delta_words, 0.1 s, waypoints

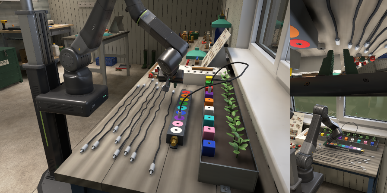R 130 362 991, 16 71 69, -97 0 23, 19. Base. Camera 1278, 0 39 92, 100 1 0

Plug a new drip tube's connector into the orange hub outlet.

R right 10 down 20 away 20 tipnear 1 B500500500
